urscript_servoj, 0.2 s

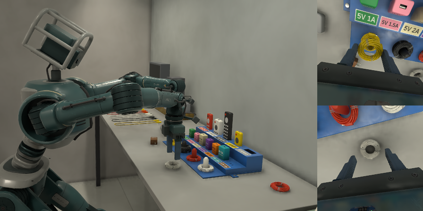R joints 110 27 -110 91 108 -80 45, 489 -108 51, 1 0 -100, 25 -97 0, 72. L joints 101 31 -96 82 -81 91 -115, 529 152 68, 1 0 -100, 25 -97 0, 59. Torso joints 244. Base. Camera 347 -1254 463, 7 98 -19, 100 -7 2
servoj([1.9220, 0.4725, -1.9158, 1.5874, 1.8796, -1.3910, 0.7785]) # right
rq_move(88) # right
servoj([1.7705, 0.5368, -1.6771, 1.4236, -1.4064, 1.5912, -2.0103]) # left
rq_move(119) # left
set_torso([0.244])
set_base([0.000, 0.000, 0.0000])

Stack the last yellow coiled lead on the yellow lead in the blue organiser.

servoj([1.9212, 0.4718, -1.9152, 1.5850, 1.8812, -1.3921, 0.7764]) # right
servoj([1.7659, 0.5355, -1.6786, 1.4251, -1.4094, 1.5861, -2.0077]) # left
rq_move(141) # left
